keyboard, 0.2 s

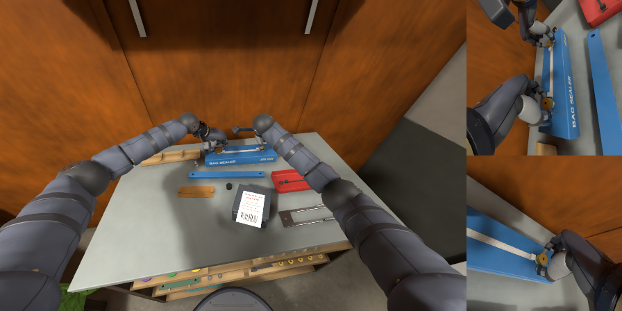R 137 475 573, 19 98 3, 12 -5 99, 16, tips 15 25 124, 15 69 126, 6 43 67, -10 40 59, -22 40 54. L -69 474 549, -6 98 19, -85 5 -53, 16, tips 15 -26 124, 16 -69 126, 7 -44 66, -10 -41 59, -22 -40 53. Base. Head 0 43. Camera 547, 0 68 73, 100 0 0

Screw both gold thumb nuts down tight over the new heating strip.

R> q15 ring 0 0 2 little 0 -2 2 L> q15 x1
